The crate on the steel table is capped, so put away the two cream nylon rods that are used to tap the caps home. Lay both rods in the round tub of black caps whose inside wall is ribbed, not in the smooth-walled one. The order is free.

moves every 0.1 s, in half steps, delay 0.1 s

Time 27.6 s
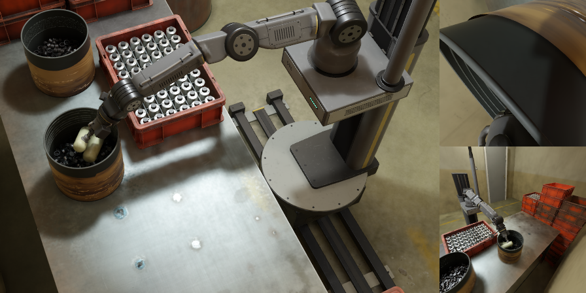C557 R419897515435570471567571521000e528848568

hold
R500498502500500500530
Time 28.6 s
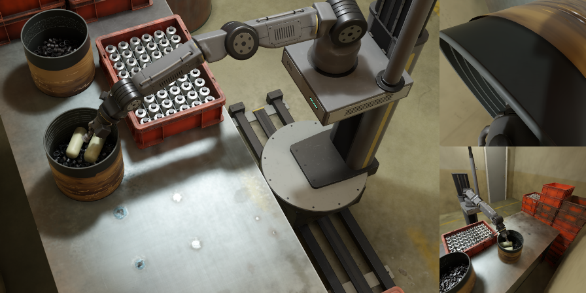C557 R420896515435570471567571521040e528847569

R519454510
R525442512
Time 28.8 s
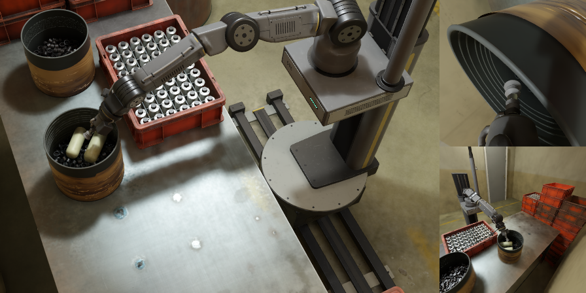C557 R421892516435570471567571521040e528840571

R533430515
R542424519e523404540
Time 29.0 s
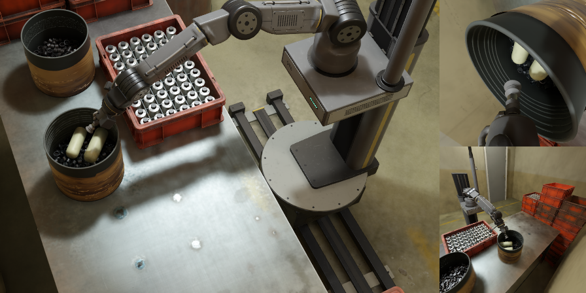C557 R424885517435570471567571521040e529831574

R554428524
R562436527
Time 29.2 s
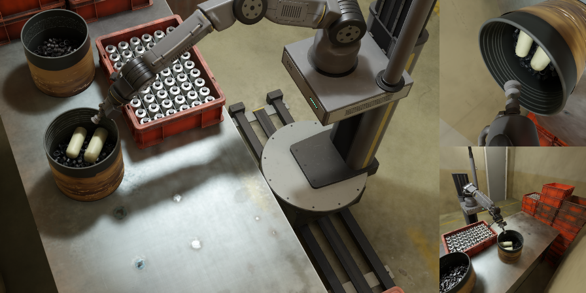C557 R430876519434570471567572520040e531820578

R564444527
R560454527502500496500
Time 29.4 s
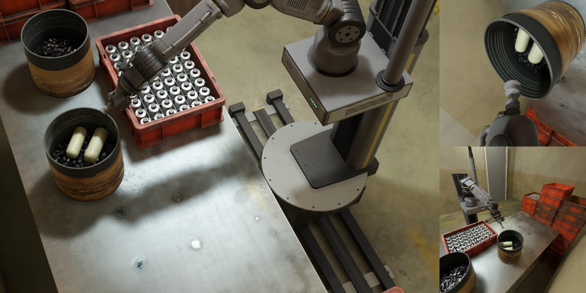C557 R437870523434570471567572521040e536809582

R548466522
R533476513
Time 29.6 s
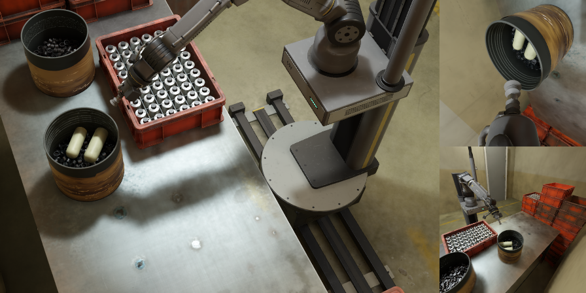C557 R443865526435570471568571521040e542800585

R516490505
R504498502
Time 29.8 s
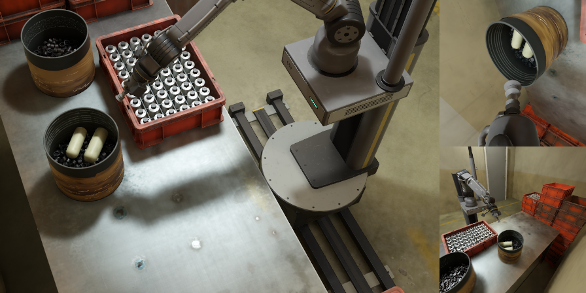C557 R446863527435571471568570521040e545796586

hold
hold
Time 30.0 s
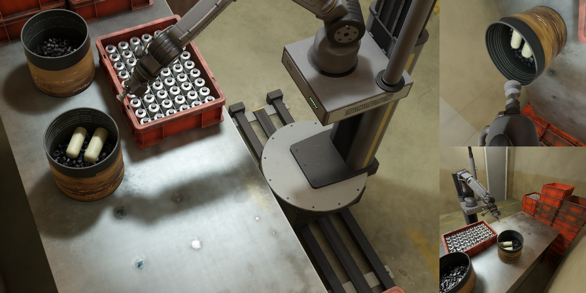C557 R446863527436571471568570521040e545795587

R500500500
hold
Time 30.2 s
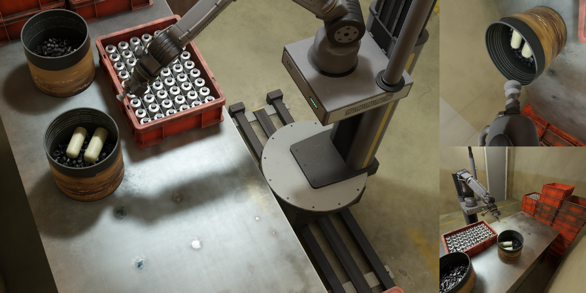C557 R446863527436571471568570521040e545795587

hold
hold
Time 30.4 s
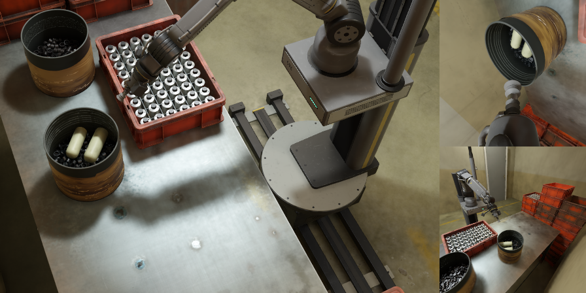C557 R446863527436571471568570521040e545795587

hold
hold
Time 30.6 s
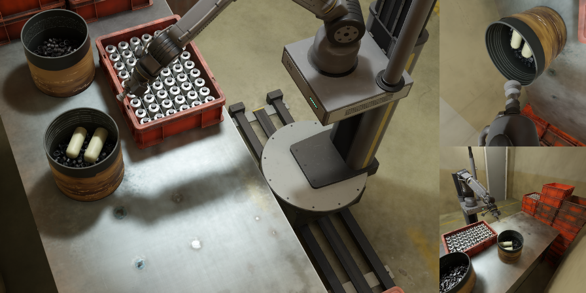C557 R446863527436571471568570521040e545795587

done
